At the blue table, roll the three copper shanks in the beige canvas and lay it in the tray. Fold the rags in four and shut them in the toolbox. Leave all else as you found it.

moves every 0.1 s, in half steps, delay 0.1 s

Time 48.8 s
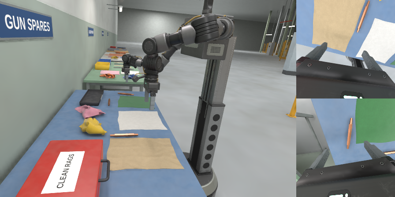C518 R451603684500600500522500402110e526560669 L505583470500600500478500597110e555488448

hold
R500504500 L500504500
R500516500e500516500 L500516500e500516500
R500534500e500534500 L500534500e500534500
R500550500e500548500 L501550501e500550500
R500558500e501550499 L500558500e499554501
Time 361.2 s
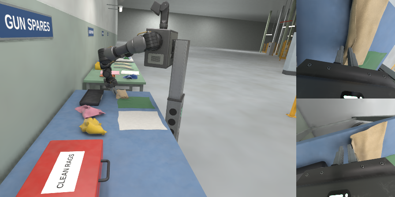C518 R415634696525597494595477519013e450533706 L429632665535592517591462518014e419538601

L500500500
hold
hold
R496484499502500504508 L497486497499500504508
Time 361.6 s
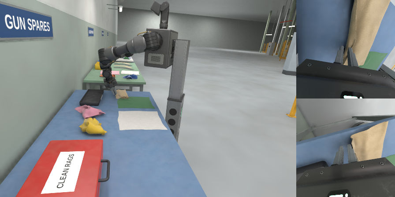C518 R415634697524597494595477519013e450532706 L429632665535592517591462518014e419538601

R494470500502500507524 L494472494497500509524
R496460502502500510500e498452554 L493462490495500514500e481464485
R503462503503500511535 L501464484495500517526
R519466507503500514500 L518472478492502520500
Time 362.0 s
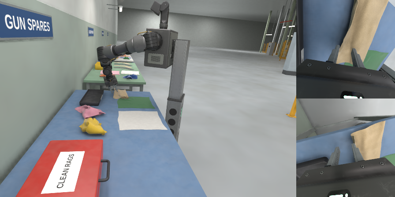C518 R414627697518598496597483519058e450525715 L428626662526596514594472519059e416533599

R536474512503498514530 L536478474491502519529
R554482519502498513500 L553486473489502520500
R563488521502498513520 L559492473489500520520
R561496520503500511500 L557500478491500519500
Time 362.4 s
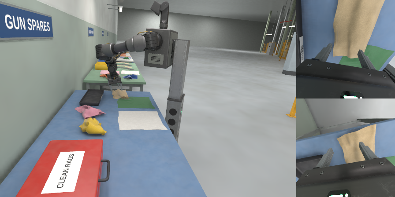C518 R423624700509600498598491519094e456520733 L437623658514599508597485520094e416531598

R557504516503500511511 L552506480492502517512
R554514513502500510500 L549514483490502516500
R551520513503500508505 L546520486492500514505e519510538
R544522512502500507500 L541522492493500510500
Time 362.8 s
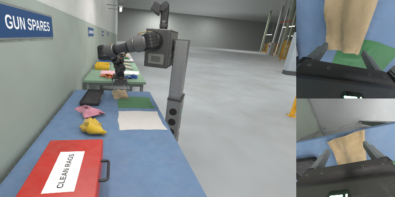C518 R434626703501600500598499519110e462521743 L447626654502600502598498520110e418533604

R530516509 L528518497496500507500
R517510505 L514512497
L506504497499500501500
hold
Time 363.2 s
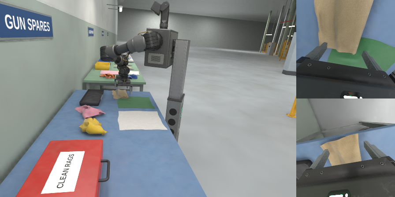C518 R438628704500600500598500519110e464523746 L450628654500600500598500520110e421535607

hold
hold
R501504501 L501504501500500500496
R503510500501500501493 L503510500500500500489
